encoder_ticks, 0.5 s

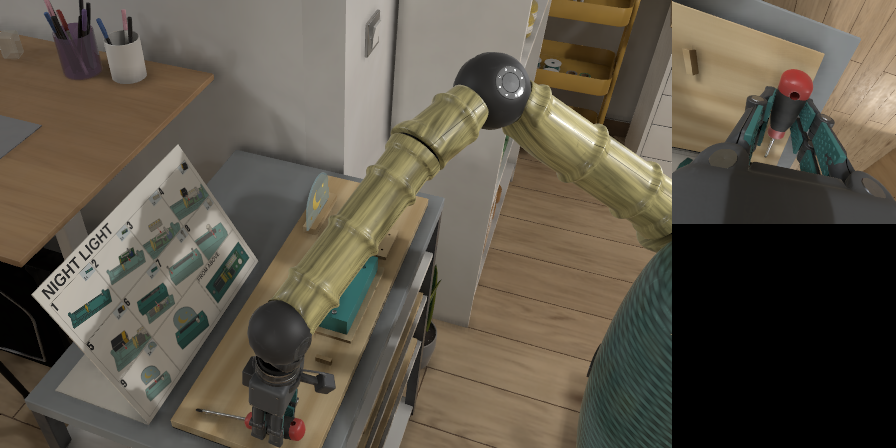R joints 127 -15 65 86 -54 -63 73, 589 381 71, 10 2 -99, -20 98 0, 31. Torso joints 516. Camera 174 845 1026, 41 -63 -66, -84 -54 0
3489,1882,2786,3025,1436,1337,2881,31,516

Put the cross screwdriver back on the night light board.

3447,1877,2779,3000,1471,1315,2849,0,516
